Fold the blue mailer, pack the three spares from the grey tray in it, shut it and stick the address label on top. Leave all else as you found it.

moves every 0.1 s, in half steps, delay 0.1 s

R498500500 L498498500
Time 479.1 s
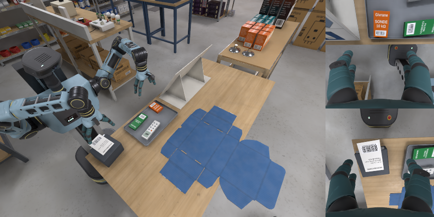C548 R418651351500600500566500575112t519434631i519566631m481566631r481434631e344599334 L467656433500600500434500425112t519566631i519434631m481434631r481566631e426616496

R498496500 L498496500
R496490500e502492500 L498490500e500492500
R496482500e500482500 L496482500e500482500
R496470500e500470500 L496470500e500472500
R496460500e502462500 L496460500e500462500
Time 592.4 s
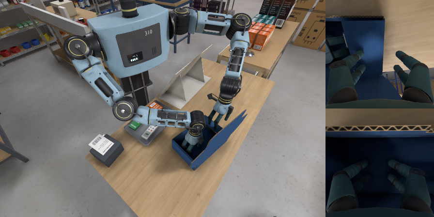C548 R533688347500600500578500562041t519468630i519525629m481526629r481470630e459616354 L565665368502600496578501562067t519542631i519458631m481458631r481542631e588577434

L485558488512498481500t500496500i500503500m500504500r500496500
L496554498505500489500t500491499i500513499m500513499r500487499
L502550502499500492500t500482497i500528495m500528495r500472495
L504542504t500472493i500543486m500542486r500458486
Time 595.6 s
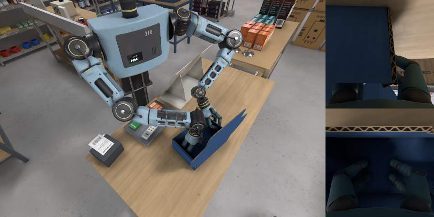C548 R533688347500600500578500562045t519468630i519529630m481529630r481470630e459617353 L566680370543573446578500563002t519515626i519496624m481496627r481514629e585593442

hold
L504502500t500485495i500522486m500527476r500468478
L504508500t500491498i500515492m500521483r500476485e498504496
L504518500t500497501i500508497m500515489r500484491e495510491
L504524500t499501502i500502501m500510493r500490495
L504530502t500502502i500499502m500506495r500493496
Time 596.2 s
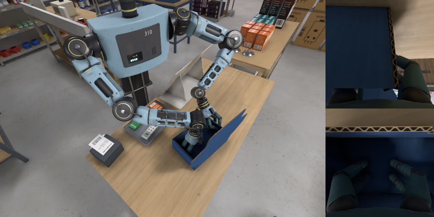C548 R533688347500600500578500562045t519468630i519529630m481530630r481470630e459617354 L566681369544571445578500563005t519517628i519496624m481495626r481516629e584594441

L504532504t500503501i500497502m500503497r500496498
L504530502t500503501m500501499r500498499
L504524502t500501500i500496502m500496503r500498500
Lt500501500i500496502m500495503r500499500
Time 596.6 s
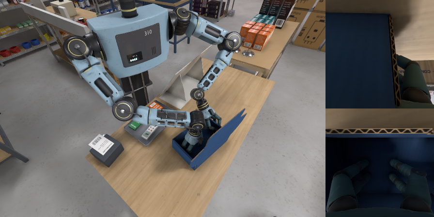C548 R533688347500600500578500562045t519468630i519530630m481530630r481470630e459617354 L566684370544572446578500562011t519520630i519493626m481494626r481517629e584595440

Lt500496499i500500501m500500502r500494499
Lt500497500i500501501m500501501r500495500
hold
Lt500498500i500502500m500502500r500495499
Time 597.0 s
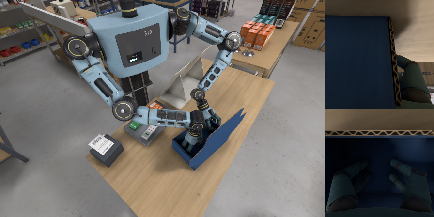C548 R533688347500600500578500562045t519468630i519530630m481530630r481470630e459617354 L566684370543573447578500563009t519517629i519492628m481493628r481517630e584595440

R502502498 L502502498500500500500t500497500i500502500m500502500r500494499
Li500502500
Li500502500m500503500
Rr500498501
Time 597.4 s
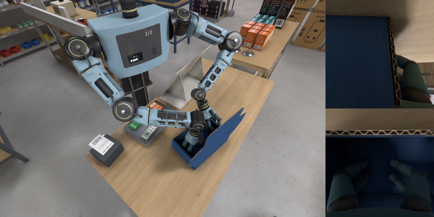C548 R533688347500600500578500562047t519467631i519530630m481530630r481468630e459617353 L566684370542575449578499563007t519516630i519493628m481493629r481516630e584595440

Lm500503499
R496506500 L502504498496502498500
R492518501 L502510498492502495500i500501500
R490526501 L504516500489504493500m500502499
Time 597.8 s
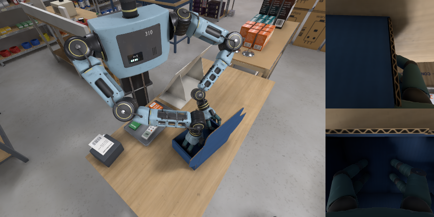C548 R533688347500600500578500562048t519467631i519531631m481531631r481468631e458617353 L566684370543574447578500563007t519517630i519494628m481494629r481516630e584595440

R488528501
hold
hold
L504516500491502493500
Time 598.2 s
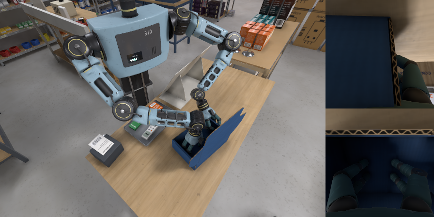C548 R533688347501600500579500562048t519468630i519532630m481532631r481469630e458617353 L566684370543573447578500562007t519517630i519494628m481494629r481516630e584595440

hold
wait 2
R488508503 L506512501t500498500m500501500r500496499
R483486504 L506508501t500499500m500501500r500499500
R479444504 L506504501t500502500i500498500m500498500r500502500
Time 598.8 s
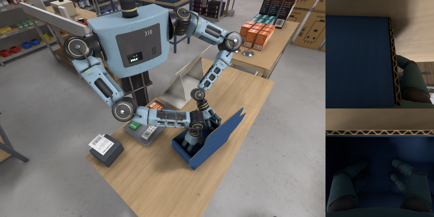C548 R532688347500600500579500562049t519468630i519533631m481533631r481468631e457618353 L566684370543573447578500562007t519517630i519494629m481493629r481516630e584595440

R480400502 L504498500t500504500i500496500m500496500r500504500
R475372503500508500500t500497500i500502500m500502500r500497500 L504496500
R464368502500520500500t500494500i500506500m500506500r500494500 L504490502t500501500i500498500m500498500r500501500
R436398501500548502500t500492500i500508500m500508500r500492500 L502472502t500505500i500487501m500487501r500505500
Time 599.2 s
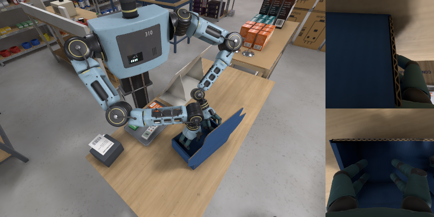C548 R528671347501600500581499559053t519465631i519534631m481534631r481465631e451618348 L566683369544571445578500562014t519520630i519490629m481490629r481520630e584595441

R409432500500574502500i500507500m500507500r500493500 L500448502i500486502m500486502r500505501
R389464500502594502500 L498422502t500504501i500487502m500487502
R381480501502602502500 L496406502500500500500t500498500i500496501m500496501r500500501e517452528
R379490499500606502500e399532507 L488406497515500512500i500499501r500498500
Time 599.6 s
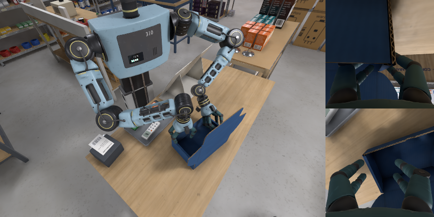C548 R513662347501600500598499518065t519459631i519541631m481541631r481459631e438624347 L567673370544570444579500562031t519524631i519478630m481477631r481524631e586590445

R385494499500602502500e398512491 L479416488530500523500t500498500m500501500r500498500
R415498501500574502500e423500483 L466438480548502538500
L455458473563502547500
R478500500502518502500 L449470470570502554500
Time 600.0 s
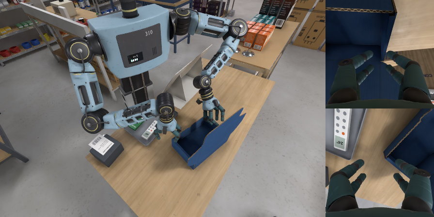C548 R499661347501600500597499474066t519459631i519541631m481541631r481459631e424625346 L563662368532587461578499562028t519522631i519478631m481478631r481522631e588581443

L447474468570502556500
L456478475551502544500
L470484485
hold
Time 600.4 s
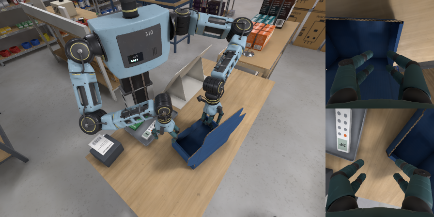C548 R498661347500600500596500471066t519459631i519541631m481541631r481459631e424625346 L556660364509599490579499561028t519522631i519478631m481478631r481522631e587578431

hold
hold
L498500502500500502500
L498500500
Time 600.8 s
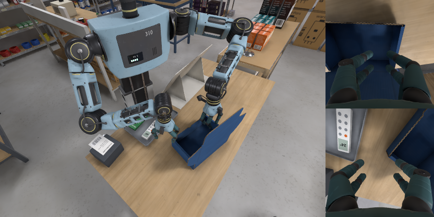C548 R498661347500600500596500471066t519459631i519541631m481541631r481459631e424625346 L555659364506599492579500561028t519522631i519478631m481478631r481522631e587577431

R498500502
hold
hold
R496500504 L498498504
R496500504
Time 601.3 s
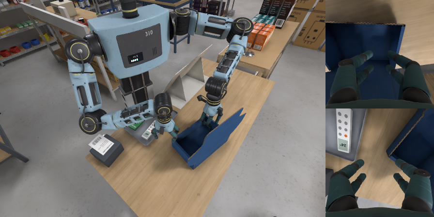C548 R498661347500600500596500471066t519459631i519541631m481541631r481459631e424625346 L555659364506599491579501561028t519522631i519478631m481478631r481522631e587578431

hold
hold
hold
R496496502 L498496502
R498486502e500486498 L498486502e498486496
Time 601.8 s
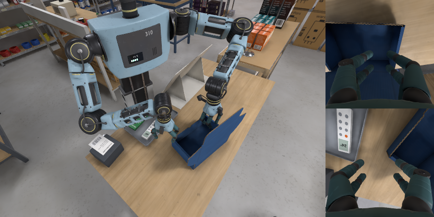C548 R498661348500600500596500471066t519459631i519541631m481541631r481459631e423625346 L555659364506599491579501561028t519522631i519478631m481478631r481522631e587577431

R498470502e500470498 L498470502e498468496
R498452502e502454498 L498452502e498454496
R498438502e502446498 L498438502e500444498
R498434502e504442498 L498434502e500442498
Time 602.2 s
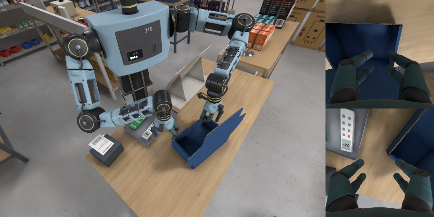C548 R498655348500600500596500471066t519459631i519541631m481541631r481459631e424620346 L555653364506599491579501561028t519522631i519478631m481478631r481522631e587571431

R498436500e502442498 L498436502e500442498
R498440500e502442498 L498440502e500444498
R498444500e502444500 L498444502e498446496
R498444502e502444500 L498444500e498446496
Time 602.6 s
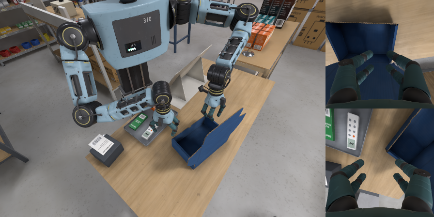C548 R498645348500600500596500471066t519459631i519541631m481541631r481459631e424610346 L555643364506599491579501561028t519522631i519478631m481478631r481522631e587562431

R498448502e500444500 L498446502e498446496
R498456502e498446502 L498456502e499450494
Re498460502 L498472502e499464494
Le498482496
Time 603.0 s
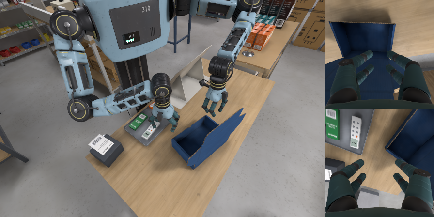C548 R498638348500600500596500471066t519459631i519541631m481541631r481459631e424602346 L555636364506599492579500561028t519522631i519478631m481478631r481522631e587554431

hold
hold
hold
R498496502 B500500503
B501498513
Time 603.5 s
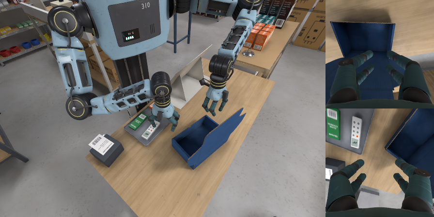C548 R498637348500600500596500471066t519459631i519541631m481541631r481459631e424601346 L555635364506599492579500561028t519522631i519478631m481478631r481522631e587553431

B503495528
B505492543
B506490554
B506489563
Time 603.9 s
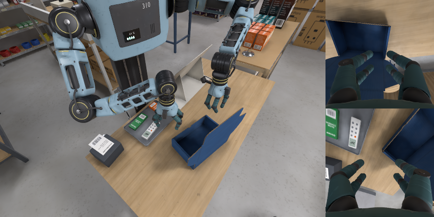C548 R505637349500600500598500481066t519459631i519541631m481541631r481459631e433601339 L560635372507599492573501569028t519522631i519478631m481478631r481522631e585553443

B507489568
B507488569
B507489566
B506490560
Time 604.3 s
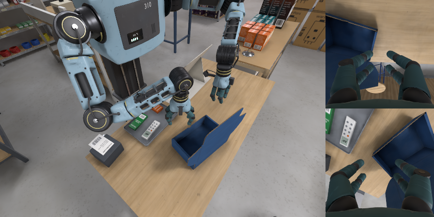C548 R518637354500600500600500501066t519459631i519541631m481541631r481459631e450601329 L568635388508599494557501582028t519522631i519478631m481478631r481522631e577553463

B505491550
B504493538
B502496523
hold
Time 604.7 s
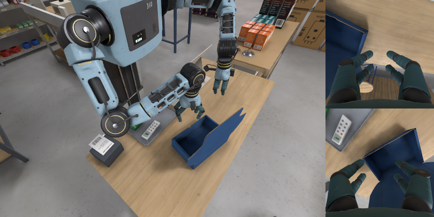C548 R526637359500600500599500515066t519459631i519541631m481541631r481459631e460601326 L571635399509599495545501589028t519522631i519478631m481478631r481522631e571553474

hold
hold
hold
hold
